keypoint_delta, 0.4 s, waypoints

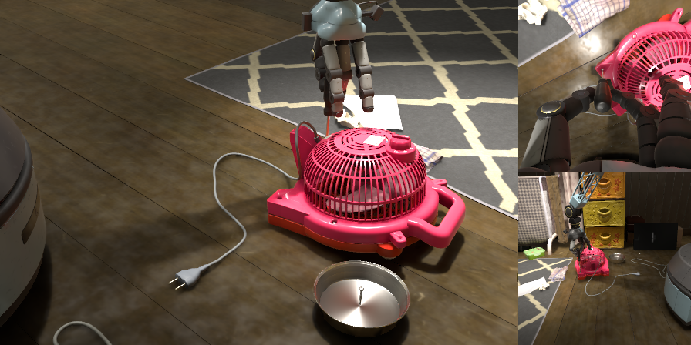R 147 493 1109, 2 100 -3, 33 -3 -94, 19, tips 0 -26 175, 30 100 175, 0 17 177, -30 94 176. Camera 707, 1 53 85, 100 -1 0

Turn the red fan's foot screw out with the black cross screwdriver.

R499491499504500487494501514t500515495i500500500m500478490r500500500
